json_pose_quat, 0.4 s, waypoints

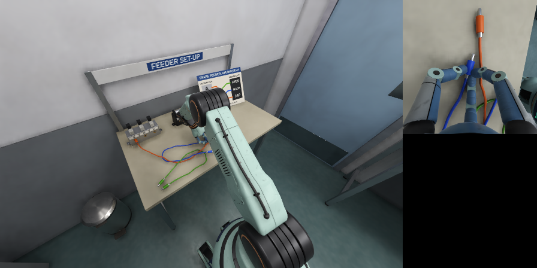R 509 -214 15, -26 -41 -87, -92 37 10, 7, tips 0 -14 144, 4 8 143, -7 8 143. Base. Camera 38 163 681, 57 -41 -71, -58 -81 0
{"arm": {"position": [0.509, -0.214, 0.015], "rotation": [0.231, 0.554, -0.794, 0.098], "gripper": 0.007, "thumb": [0.000, -0.014, 0.144], "index": [0.004, 0.008, 0.143], "middle": [-0.007, 0.008, 0.143]}, "base": [0.000, 0.000, 0.000]}

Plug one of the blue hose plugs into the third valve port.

{"arm": {"position": [0.508, -0.214, 0.027], "rotation": [0.232, 0.555, -0.793, 0.094], "gripper": 0.016, "thumb": [0.000, 0.007, 0.133], "index": [-0.015, -0.009, 0.125], "middle": [0.014, -0.008, 0.126]}}
